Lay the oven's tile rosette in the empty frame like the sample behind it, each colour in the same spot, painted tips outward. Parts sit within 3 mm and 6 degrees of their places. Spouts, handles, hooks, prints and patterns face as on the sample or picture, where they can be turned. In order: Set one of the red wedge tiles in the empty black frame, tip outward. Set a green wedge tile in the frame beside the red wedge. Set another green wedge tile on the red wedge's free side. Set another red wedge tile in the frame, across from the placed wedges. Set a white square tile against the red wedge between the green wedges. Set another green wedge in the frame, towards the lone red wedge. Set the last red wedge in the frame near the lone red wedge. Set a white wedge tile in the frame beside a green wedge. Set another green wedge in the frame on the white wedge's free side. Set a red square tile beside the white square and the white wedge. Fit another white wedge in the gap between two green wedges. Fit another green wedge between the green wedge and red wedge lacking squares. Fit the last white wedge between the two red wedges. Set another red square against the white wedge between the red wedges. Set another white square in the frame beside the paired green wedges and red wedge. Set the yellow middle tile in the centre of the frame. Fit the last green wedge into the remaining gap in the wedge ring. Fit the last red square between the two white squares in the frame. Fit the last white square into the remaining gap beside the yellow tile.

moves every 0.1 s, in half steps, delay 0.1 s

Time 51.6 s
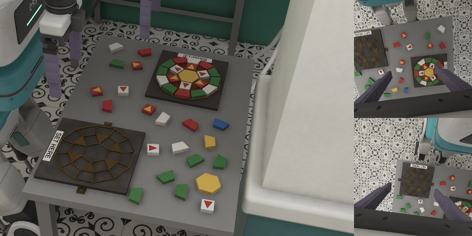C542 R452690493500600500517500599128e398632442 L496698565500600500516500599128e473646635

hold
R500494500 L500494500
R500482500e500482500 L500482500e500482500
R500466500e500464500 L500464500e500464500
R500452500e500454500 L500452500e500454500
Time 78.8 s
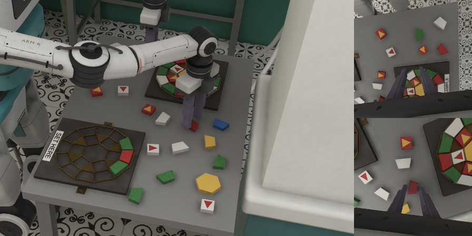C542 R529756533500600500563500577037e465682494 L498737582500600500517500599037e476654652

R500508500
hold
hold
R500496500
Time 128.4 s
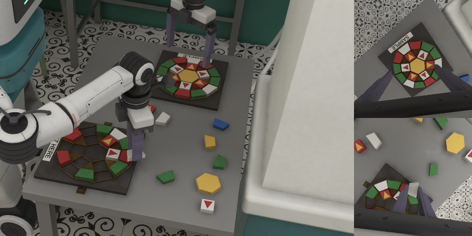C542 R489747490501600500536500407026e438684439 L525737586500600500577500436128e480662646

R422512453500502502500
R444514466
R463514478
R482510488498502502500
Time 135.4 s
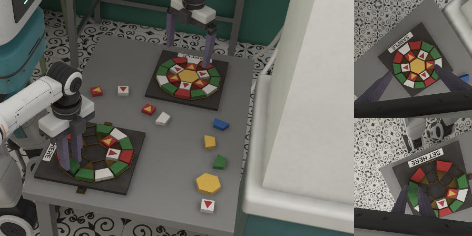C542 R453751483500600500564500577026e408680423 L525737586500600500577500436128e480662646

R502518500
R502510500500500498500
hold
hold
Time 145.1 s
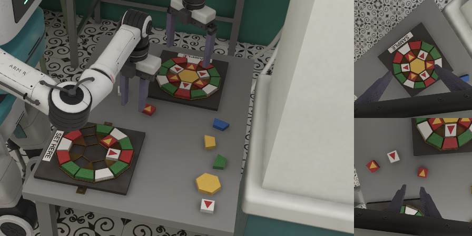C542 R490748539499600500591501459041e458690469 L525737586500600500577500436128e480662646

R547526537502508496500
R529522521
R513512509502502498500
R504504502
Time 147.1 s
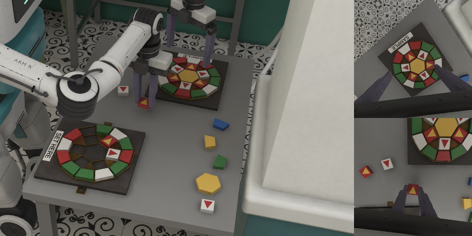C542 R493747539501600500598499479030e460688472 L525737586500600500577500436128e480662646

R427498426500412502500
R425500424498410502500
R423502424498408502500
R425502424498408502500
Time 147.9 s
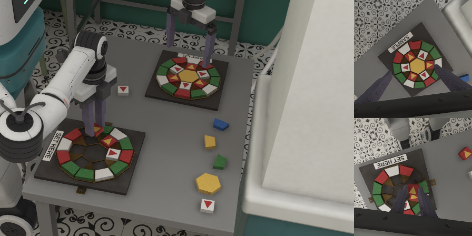C542 R463748509501600500550499587030e439684440 L525737586500600500577500436128e480662646

R457514457498448502500
R473512473500466500500
R486508487500484500500
hold
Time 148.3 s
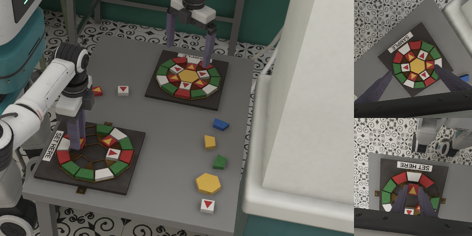C542 R454750501501600500517500599030e426683431 L525737586500600500577500436128e480662646

R500500500
hold
R500502500
R500510500
R500520500
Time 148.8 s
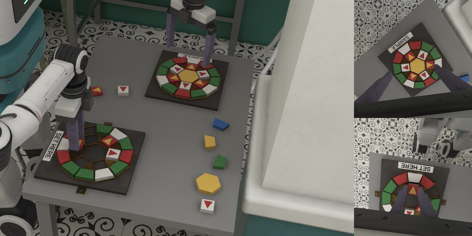C542 R454751501500600500517500599030e426684431 L525737586500600500577500436128e480662646

R500522500500498500500
R500518500
R500510500
hold
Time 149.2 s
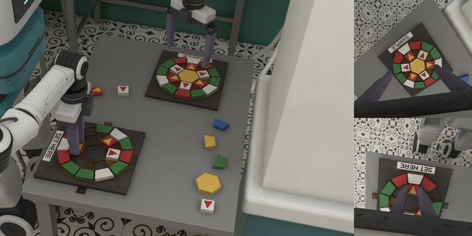C542 R454755501500600500516500599030e426685431 L525737586500600500577500436128e480662646

hold
R500500500
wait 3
R500500500500500500510
R500500500500500500505
hold
hold
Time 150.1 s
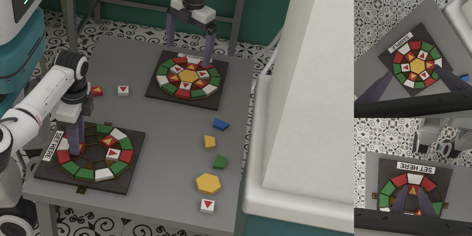C542 R454755501500600500516500599030e426685431 L525737586500600500577500436128e480662646

hold
hold
R500496500
R500486500
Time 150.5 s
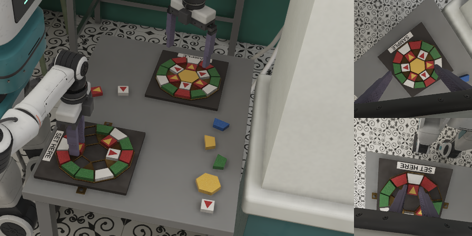C542 R454755501500600500516500599035e426685431 L525737586500600500577500436128e480662646

R503474508500506500500
R511464525500516500500
R520464552500530500506
R529480579500546502500
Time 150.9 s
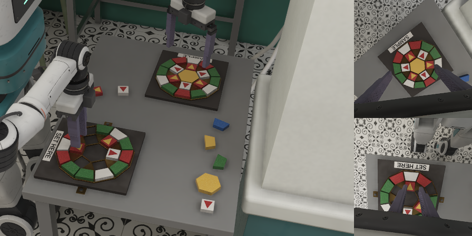C542 R456748507500600500528500596035e433684435 L525737586500600500577500436128e480662646

R537494596500556500500
R542500604500562500500
R543500608500564500500
R541500608502564500500
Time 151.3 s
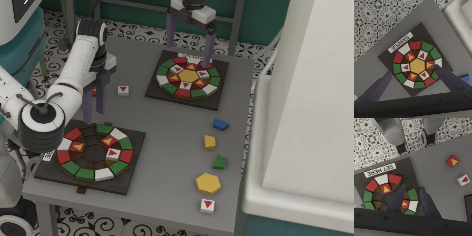C542 R464747526500600499563501578041e448687450 L525737586500600500577500436128e480662646

R541502608502564498500
R541504608502564498500
R540510604502562498500
R537516592502556500500
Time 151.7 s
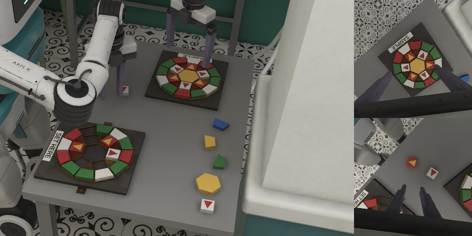C542 R473748549500600499591501541041e460689473 L525737586500600500577500436128e480662646

R531520575502546498500
R522524554502532498500
R514522533502520498500
R508512513
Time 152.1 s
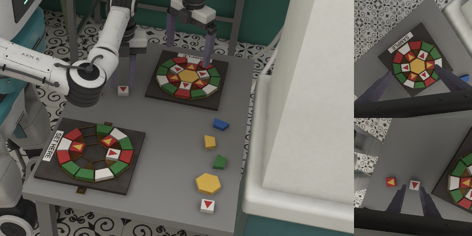C542 R478752564500600499599501511041e463692490 L525737586500600500577500436128e480662646

hold
hold
hold
R500514500
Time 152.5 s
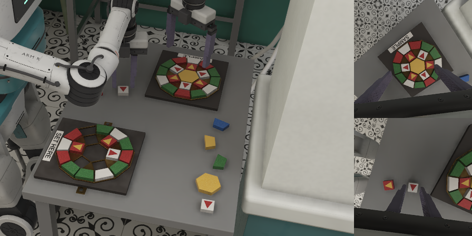C542 R479753565500600500600500509041e463692492 L525737586500600500577500436128e480662646

R500524500
R500524498
R500516498500500500483
R500508500
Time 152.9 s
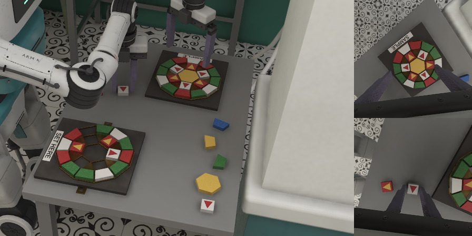C542 R479757564500600500600500509041e462694491 L525737586500600500577500436128e480662646

hold
hold
hold
hold
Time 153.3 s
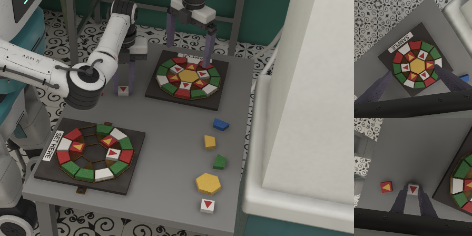C542 R479758565500600500600500509030e462694491 L525737586500600500577500436128e480662646

R500498500
R500482500
R500466496500502500490
R493456477500508500500
R486454449500514502500
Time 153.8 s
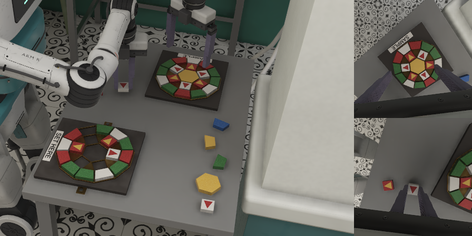C542 R478752563501600500600499507030e463692489 L525737586500600500577500436128e480662646

R478468416500524502500
R471488391498532502500e476492394
R465498377498536502500e464482381
R465500373498538502500
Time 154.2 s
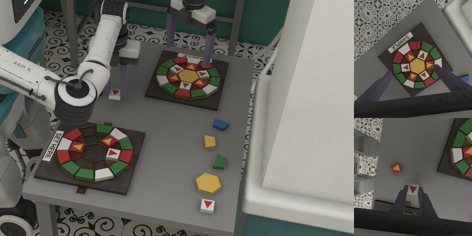C542 R473747541501600500599500485030e458689467 L525737586500600500577500436128e480661646

R465500373498538502500
R465500373498538502500
R465502373498538500500
R465504375498538500500
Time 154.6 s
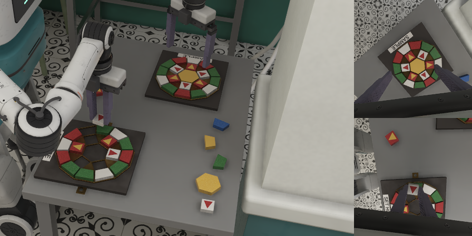C542 R466747517500600500592500461030e446688448 L525737586500600500577500436128e480662646

R468508385498534502500
R472512403500530502500
R482514430500522500500
R488514453498514500500
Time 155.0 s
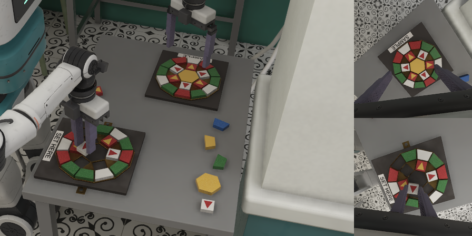C542 R460749494500600501580500440030e424686430 L525737586500600500577500436128e480662646

R493508477
R497504494
hold
hold
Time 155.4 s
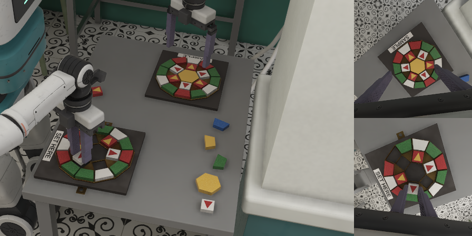C542 R459750490500600500577500436030e417685427 L525737586500600500577500436128e480661646

R500510498
R498520496
R498522496
R500518498
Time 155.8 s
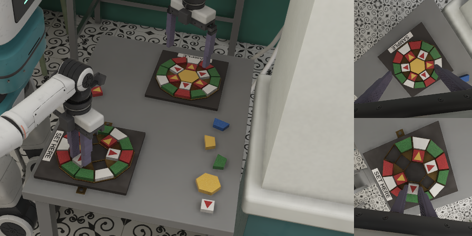C542 R458754489500600500577500436030e417686427 L525737586500600500577500436128e480661646

R498512498
hold
hold
R502500500500500500500
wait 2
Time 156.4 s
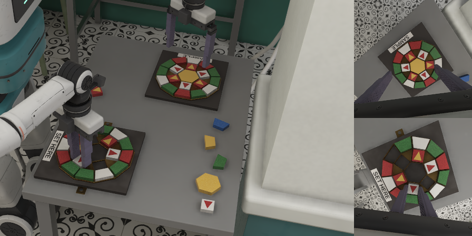C542 R458754489501600501577500436030e416686426 L525737586500600500577500436128e480662646

hold
R500500500500500500510
R500500500500500500505
hold
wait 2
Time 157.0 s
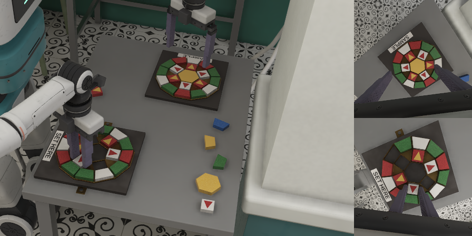C542 R458754489501600501577500436035e416686427 L525737586500600500577500436128e480661646

hold
R500498500
R498490498
R506478497
R528464497498502500500
R556462495498504502532
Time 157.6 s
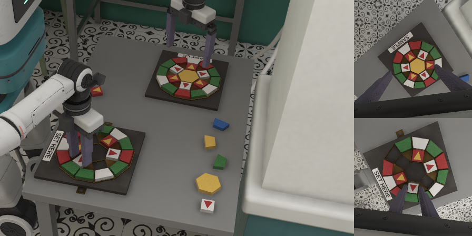C542 R459751489501600501577500436035e416685426 L525737586500600500577500436128e480661646

R586474492500504502500
R606490490500506500500
R614496491500506498500
R618498490500506498500
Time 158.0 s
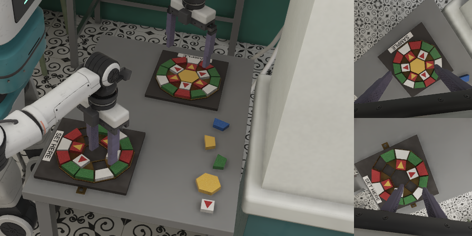C542 R476746487499600500575501434066e426684431 L525737586500600500577500436128e480661646

R619500488500506498500
R619502488500506498500
R617502488498506498500
R613500489498506496500
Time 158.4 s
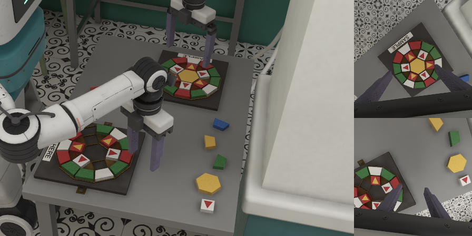C542 R501746485499600501572501430067e441685442 L525737586500600500577500436128e480661646

R604500490500506496500
R585502490
R562502493498502498500
R538500496498502496500
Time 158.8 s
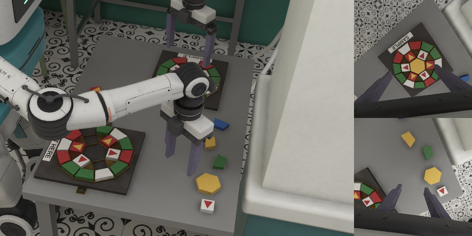C542 R522745483499600501569502428067e453682456 L525737586500600500577500436128e480661646

R518500498
hold
hold
hold
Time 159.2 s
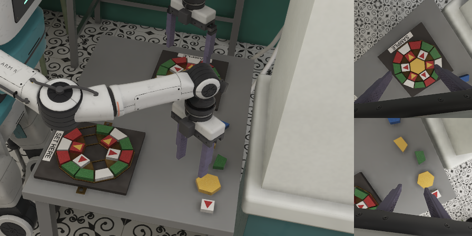C542 R527745483500600500569500427067e456681460 L525737586500600500577500436128e480661646

B503500500
B513500499
B526500497
B532500496
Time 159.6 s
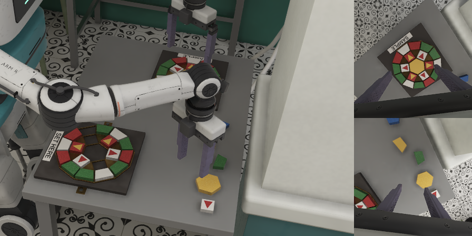C542 R530745482501600500568499427067e461681459 L528737586500600500577500436128e486661644

R504504500500500502500 B527500497
hold
hold
hold
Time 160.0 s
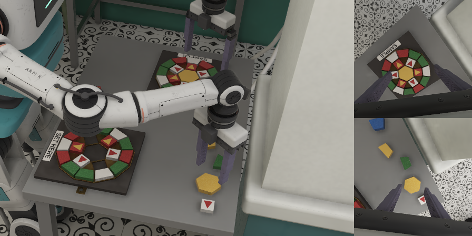C542 R540746479500600500568500427067e468681458 L539738583499600500577501436128e493661643

hold
hold
hold
hold
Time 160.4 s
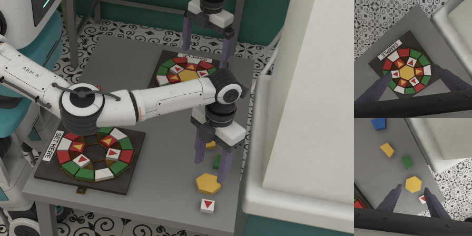C542 R539746480500600500568500427067e467681458 L537738583500600500577500436128e493661643

R500518500
R502534500
R502534500
R502524500
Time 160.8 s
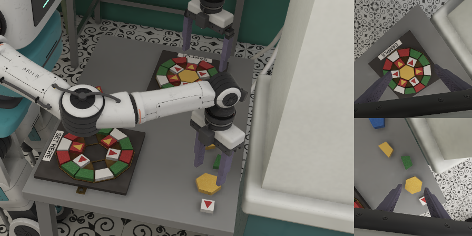C542 R539750479500600500568500426067e467683458 L537737583500600500577500436128e493661643

R502514500
R500504500
hold
hold
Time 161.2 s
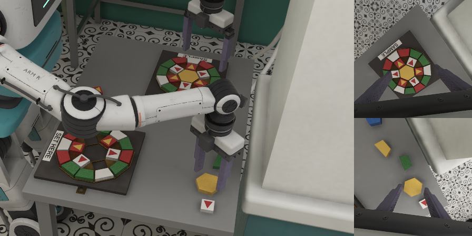C542 R539752479500600500568500427067e467684459 L537737583500600500577500436128e493661643

R500514500
R502528500
R500528500
R500516500500500500483
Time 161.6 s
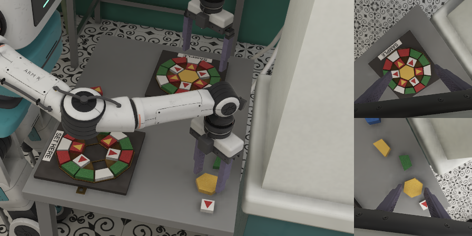C542 R539755479500600500568500426067e467685459 L537737583500600500577500436128e493661643

R500506500
R500502500
hold
hold
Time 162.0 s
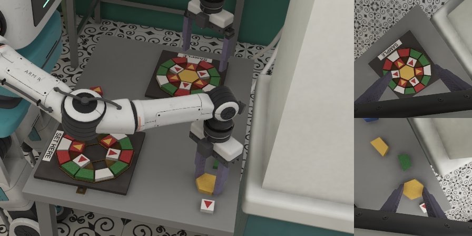C542 R539757479500600500568500426056e467686459 L537737583500600500577500436128e493661643

hold
R500498500
R500484500500500500490
R496466500
R477452507500504500500
R451452514500508500500
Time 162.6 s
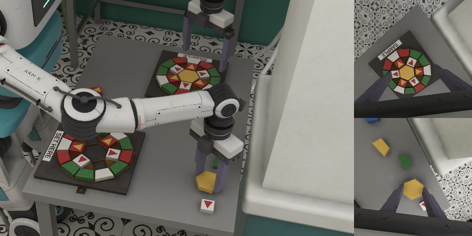C542 R538753480500600500568500426056e466684456 L537737583500600500577500436128e493661643

R420468521500512500500
R395486528500516502500
R379498530502518502500
R375500533502520502500
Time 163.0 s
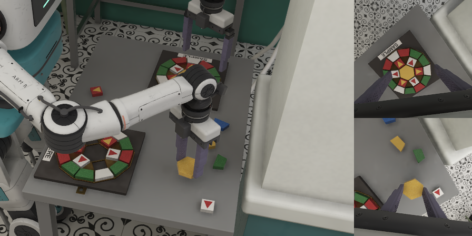C542 R523747484501600499561499421056e458685446 L537737583500600500577500436128e493662643

R373502533502520504500
R375502535500518504500
R375502535500518504500
R377504533500520504500
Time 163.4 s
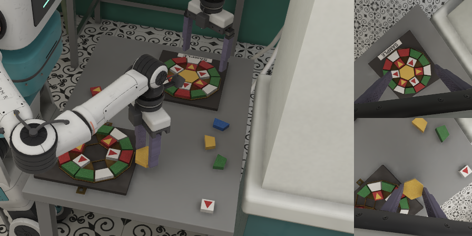C542 R493747492501600499548499412056e444688434 L537737583500600500577500436128e493662643

R389508529500518502500
R404512525500514502500
R428514521502510504500
R453514514502508502500
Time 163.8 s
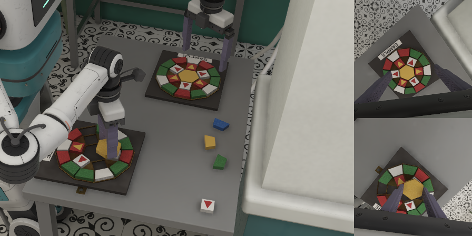C542 R470749497501600500537499407056e437690430 L537737583500600500577500436128e493662643

R477510507
hold
hold
hold
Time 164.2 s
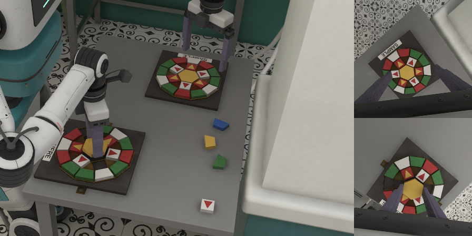C542 R466750499500600500535500406056e436691430 L537737583500600500577500436128e493661643

R500510500
R500520500
R500522500
R500518500
